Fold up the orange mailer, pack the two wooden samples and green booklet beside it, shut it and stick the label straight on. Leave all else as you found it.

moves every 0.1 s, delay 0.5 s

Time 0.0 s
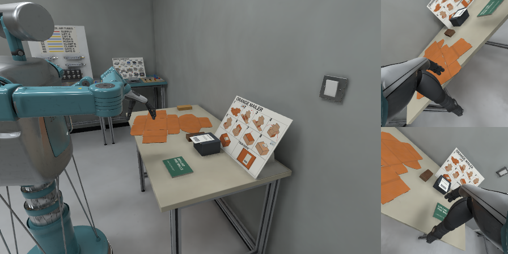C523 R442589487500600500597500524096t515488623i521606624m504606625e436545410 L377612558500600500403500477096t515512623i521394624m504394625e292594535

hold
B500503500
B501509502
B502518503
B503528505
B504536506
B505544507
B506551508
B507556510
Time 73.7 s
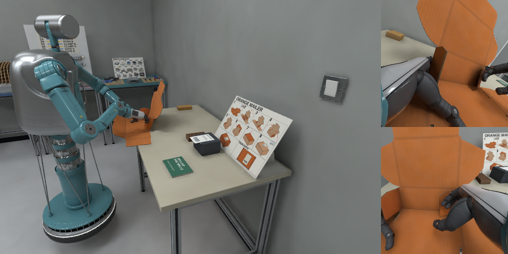C523 R420630580500574567600500500044t515517624i521575625m504576625e378605478 L416643609538536415408510463096t516537605i521369606m504370608e321589660

R493499499 Li501502501
R486497496
R477495492
R472493488
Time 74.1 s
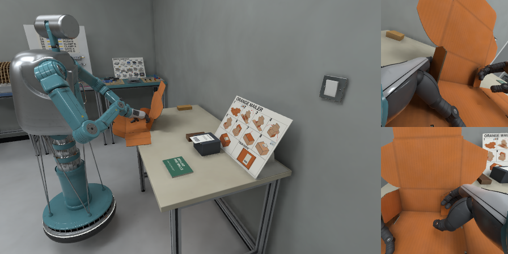C523 R420630581500574567600500500045t515517624i522576626m504576625e378605478 L416643609538536415408510463096t516537605i521369606m504370608e321589660

R475494488e489502488
R482497490e493500490
R490499495e496500495
Re499500499 Lt491501498i501500501
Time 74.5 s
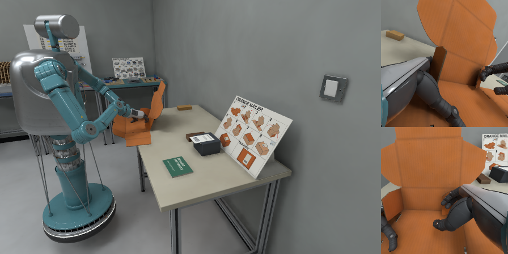C523 R415629579500574567600500500045t515517624i521576625m504577625e375606476 L416643609538536415408510463096t516537605i521371607m504370608e321589660

hold
hold
hold
R501500500500501500500
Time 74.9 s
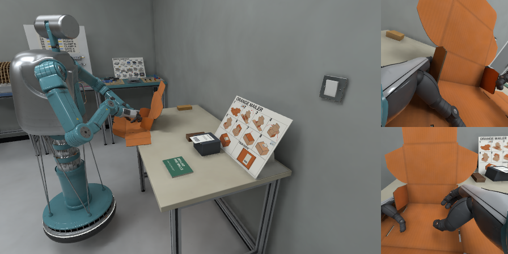C523 R407627575500574567600500500045t515517624i521577625m504577625e371607472 L416643609538536415408510463096t516537605i521371607m504370608e321589660

hold
R498500494
R495500484500500498500 Li500502501
R492499472501501496500
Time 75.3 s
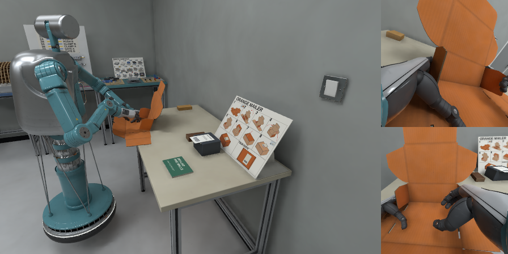C523 R406627575500574567600500500045t515517624i521577625m504577625e371607472 L416643609538536415408510463096t516537605i522370607m504370608e321589660

R490499462502501495500
R491501455502501495500e482478451
R494504453503502494500e483472450
R495506453503502494500
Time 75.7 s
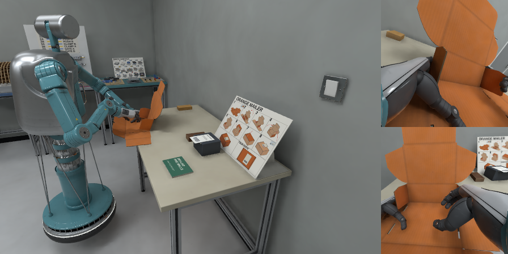C523 R406627572502574567600499499045t515517624i521577625m504577625e370607469 L416643609538536415408510463096t516537605i522370607m504370608e321589660

R495508453502502495500
R492508454501502495500 Lt490500498i499500500
R488507455501502495500
R484511469
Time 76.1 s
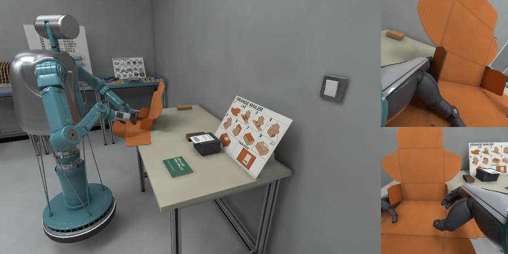C523 R403627557507572569600492497045t515517624i521577625m504577625e363598450 L416643609538536415408510463096t516537605i521371607m504370608e321589660

R484519489500501497500e484499496 Li501500500
R488524511e483522514
R494522530e485536526
R505506532e500530525
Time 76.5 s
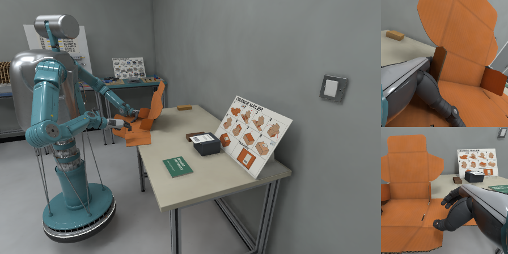C523 R399630535516569571598484494045t515517624i521577625m504577625e354584433 L416643609538536415408510463096t516537605i520371607m504370608e321589660

R519483521499499500500
R526474511499498501500
R525480507
R517489504500499500500
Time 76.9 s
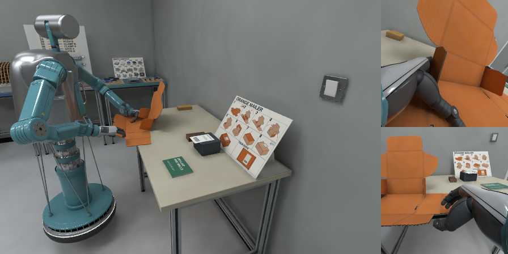C523 R394637535518568571598481493045t515517624i521577625m504577625e347590437 L416643609538536415408510463096t516537605i521370607m504370608e321589660

R508495502
Rt501502500 Li501501501
R501500500t501503500
hold
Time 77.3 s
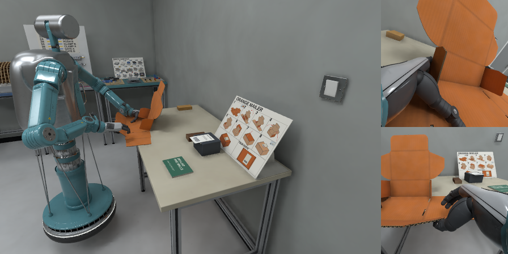C523 R401632543517569570598481494046t514516624i521577625m504577625e356593441 L416643609538536415408510463096t516537605i521370607m504370608e321589660

R503500501t502503500
R511499504499498501500t502503500
R520498509497495501500t502504500
R527499518495491501500
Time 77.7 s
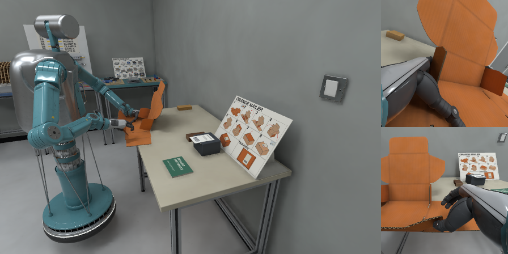C523 R404630544517569570598481495047t514515624i521577625m504577625e357593441 L416643609538536415408510463096t516537605i521370607m504370608e321589660

R527499527494488501500e541498518
R520497535495486500500e541499523 Lt490500498
R511496538496485500500
R499496535497484500500
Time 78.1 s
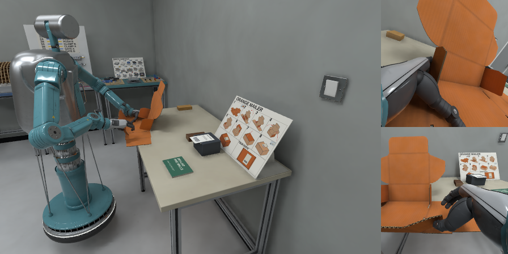C523 R407629545515570570598482497046t515516625i521577625m504577625e361592442 L416643609538536415408510463096t516537605i521370607m504370608e321589660

R491497529497484500500t500501500
R484498525497484500500
R482499522498485500500
R483499517499488500500t500499500
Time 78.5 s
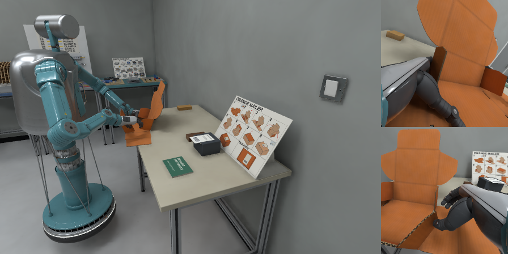C523 R416629557503575566597482516044t516518625i521577625m504577625e377592451 L416643609538536415408510463096t516537605i521370607m504370608e321589660

R487500512499491500500
R492500506
Rt501499500
Rt501498500 Lt489500499i500501501
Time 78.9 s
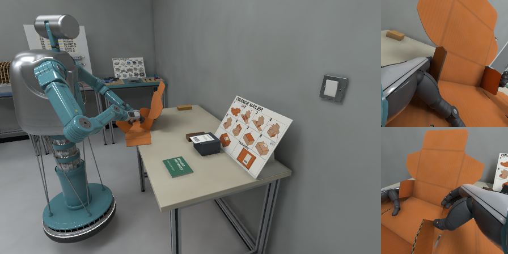C523 R411628569488578562591484539043t515519624i521577625m504577625e386591458 L416643609538536415408510463096t516537605i521370607m504370608e321589660

hold
hold
hold
R506502507
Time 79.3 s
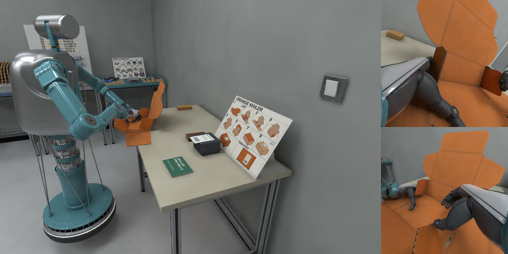C523 R406627573482579559586484548044t515518624i521577625m504577625e387591460 L416643609538536415408510463096t516537605i521370607m504370608e321589660

R511504516499500500500
R511512527496499499500e513505530
R508520533493500499500
R505525530493500498500t499500500
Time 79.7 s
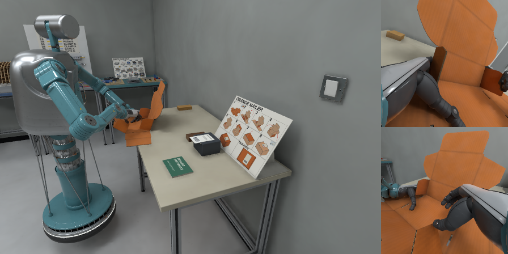C523 R406627573482578559586484548045t515517624i521577625m504577625e387590460 L416643609538536415408510463096t516537605i521370607m504370608e321589660

R502527522494500498500
R501524512496500499500
R501518504
R500511500
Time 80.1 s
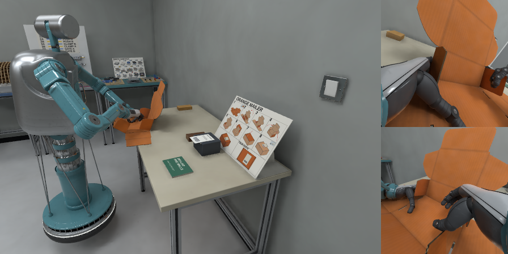C523 R410632582482582555586486549045t516517624i521577625m504577625e392593471 L416643609538536415408510463096t516537605i521370607m504370608e321589660

L499504500
Rt496500500 L499497500
L499490500
R499510500t495500500 L501488505503502496500
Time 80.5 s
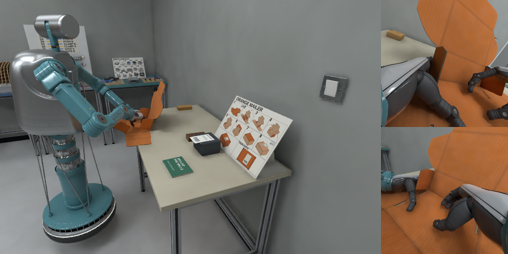C523 R410640589483585550585487550045t516517624i521577625m504577625e391596479 L416643609538536415408510463096t516537605i521370607m504370608e321589660

Rt494500501 L502490509505503494500t495501498
L502494512506503494500t500501499i502500500
Rt493500501m500499500 L501498512506502496500t504501499
Rm500499500 L501503508504501498500t508501500
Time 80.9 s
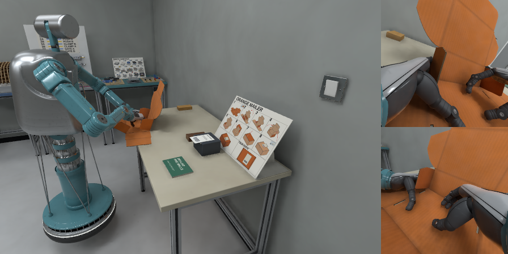C523 R410641588482585550585488551045t518517624i521577625m504577625e391596479 L416641609538536415408510463096t510536605i520370607m504370608e319589661

Rt492499500 L501509504t508500501
L501511501
Rt492499499 L501510500i499500500
Rt491499499 Lt500499501
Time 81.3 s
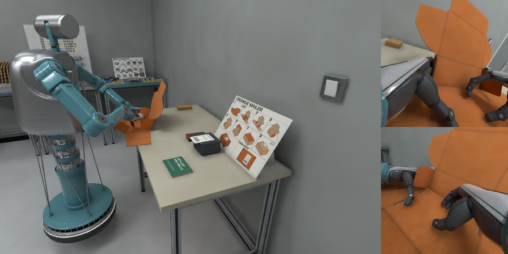C523 R410641588482585550585488551045t518517625i521577625m504577625e391596479 L416638613538540417407519467096t507536605i522371607m504370608e320586663

L500505499500500499500
Rt491499500 Lt496499502
Rt491499500
Lt494498502
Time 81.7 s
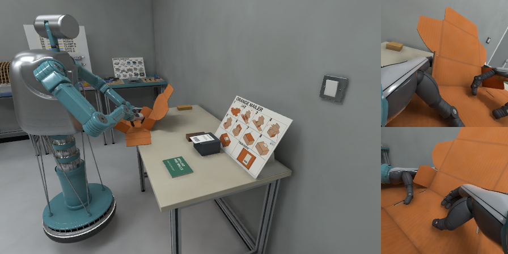C523 R410640588482585550585488551044t517517625i521577625m504576625e392596479 L416641615538541417407520468096t517537605i522370607m504370608e321586662

R500504499t490492500i500506500m500506500 Lt493498501
R500494499t490485500i500512500m500512500 Lt492498501
R504479493500501496500t490475499i500516500m500516500e505492491
R510464482501500493500t494471496i500517500m500517500e509484479 Lt491498501
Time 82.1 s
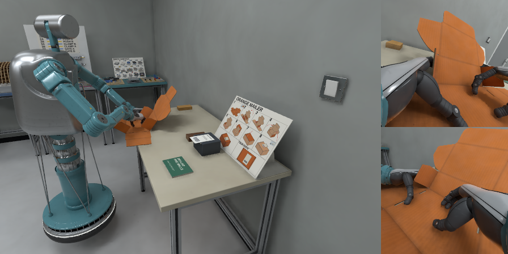C523 R410641588482585550585488551044t516517624i521577625m504576625e391596479 L416641615537541416407519468096t519537606i521370607m504370608e322586662

R514458472502500490500t505482498i500516499m500517500e507480469 Lt490498501
R515461465502500488500t508493500i500511499m500513500e502480462 L500504499t490498501
R513467460503500486500t508500501i500506499e495480458 Lt489498501
R511474456503500484500 Lt489497501
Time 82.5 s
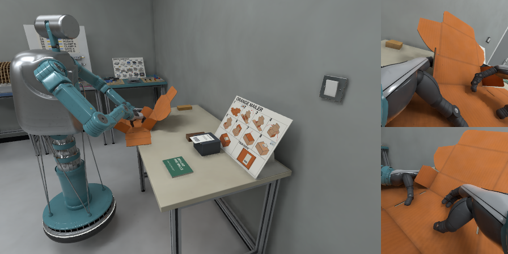C523 R411637587484585550585487550069t508504624i521588626m504588625e392595478 L416642615537540416407519468096t519537606i521370607m504370608e322586662

R506485454504501483500
R500498454504502482500 Lt488497501
R492510457504502482500
R484518460504502483500e453504468
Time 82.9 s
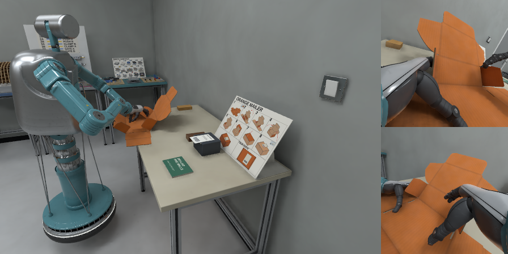C523 R417621574498585552582471549096t513487623i522605624m504605626e393587463 L416641615537540416407518468096t518537606i521370607m504370608e322586662

R477524464504502484500e450507475 Lt488497501
R473529468503503485500e449510482
R470532471503503486500e453510489
R468536473503503486500e462508494 Lt488496502i501500500
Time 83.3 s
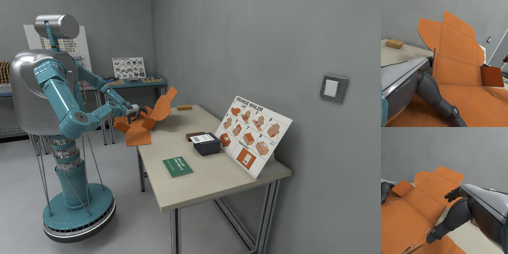C523 R417618553524579557571446545096t515487623i522606624m504606626e380583445 L416641614537540416407518468096t517537606i521370607m504370608e322586662

R466538474503503486500 Lt487496502
R468541474503503486500
R473544475504503486500
R482548475504503485500
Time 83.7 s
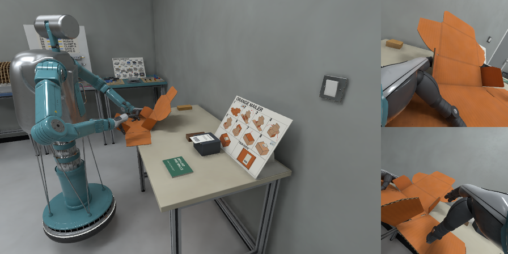C523 R407630539542569559559430539096t515487623i522606624m504606626e360586436 L416641614537540416407518468096t516537606i521370607m504370608e321586663

R493549478503503484500
R508547486503503486500 Lt486496502
R521542496502503489500
R526528506 Li501501500
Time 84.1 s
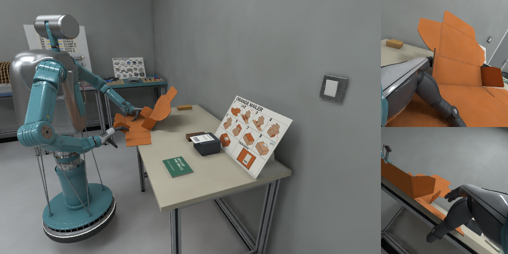C523 R396644529556557560547419534096t515487623i522606624m504606626e350591438 L416641614537540416407518468096t516537606i521370607m504370608e321586663

R523515513
R514506510499501500500
Lt485496501
hold
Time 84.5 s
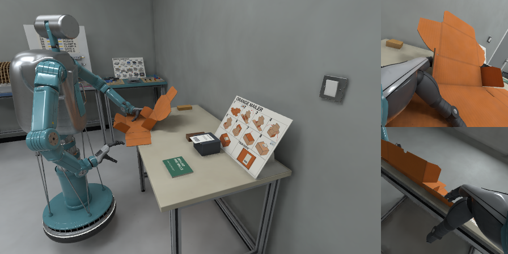C523 R399664523569540560529408527096t515487623i522606624m504606626e349604453 L416641614537540416407518468096t516537606i521370607m504370608e321586663

hold
R501490499501500502500
R500479498502499504500 Li500499500
R499468501505498506500
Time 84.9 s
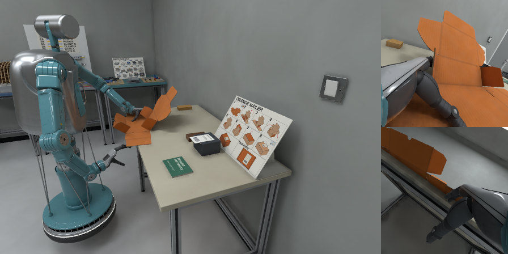C523 R404666527570540560529408528096t515487623i522606624m504606626e352608460 L416641614537540416407517468096t516537606i521371607m504370608e321586663

R498462506508496508500
R497460510509496510500 Lt485495502
R496463513510496511500
R495466517510497511500m500501499
R494469519508498513500i500502499 Li501501501
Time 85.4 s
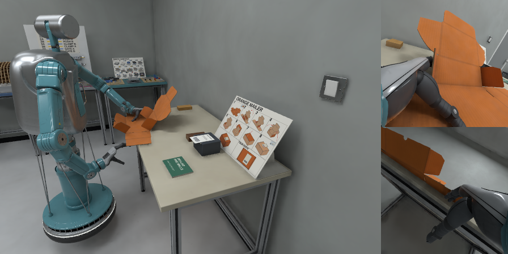C523 R404661526567542561533409526096t515487623i522606624m504606626e352603452 L416641614537540416407517468096t515537606i521370607m504370608e321586663

R492472520506499514500e494493492
R491475520506500514500i500503499
R489477524507499512500i500504499
R488480528509497510500
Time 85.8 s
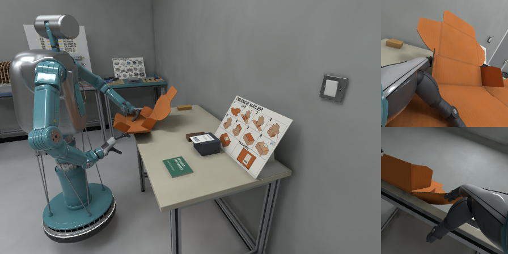C523 R401643532557543571547413515096t515487623i521604625m504606625e353596443 L416641614537540416407517467096t515537606i521370606m504370608e321586663

R488484530512496506500i501502499
R490489530513496502500
R493494525512499501500
R496497518509501502500i502502499
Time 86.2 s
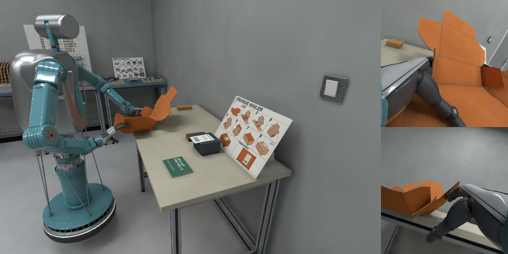C523 R397632541547546575563423508096t515487623i520606624m504606625e351594441 L416641614537540416407517467096t515537606i521370607m504370608e321586663

R498499509
hold
R501500501500500500500i501505498 Li500501500
Rt500501500i501505498
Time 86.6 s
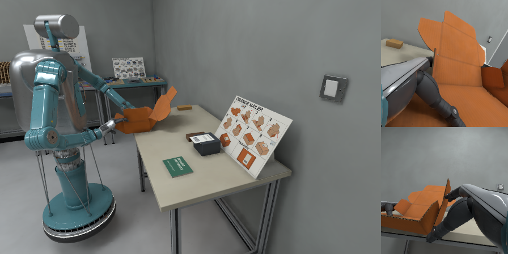C523 R392627553541535584568427497096t515487623i520604625m504606625e349601448 L416641614537540416407517468096t515537606i522370607m504370608e322586663

Ri501506498
Li501506507m500506508
Rt501500500 Lm500509508
Ri501502499 Li501505505m500514507
